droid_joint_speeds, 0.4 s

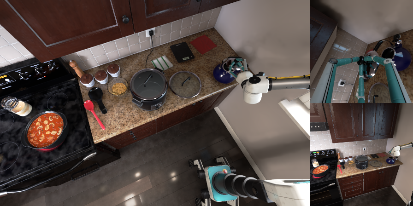R joints 122 5 -118 93 -135 78 111, 739 38 336, 95 -16 -28, -27 5 -96, 14, tips 0 -13 199, 12 7 199, -11 6 199. Torso joints 437. Base. Camera 154 598 1099, 42 -2 -91, -9 -100 -2

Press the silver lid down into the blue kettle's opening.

[-0.31, -0.12, -0.19, -0.02, -0.26, 0.08, 0.32, 1.00, 0.000, 0.000, 0.000, 0.000, 0.000, 0.000, 0.000, 0.000, 0.000, 0.001, 0.000, 0.000, 0.000]
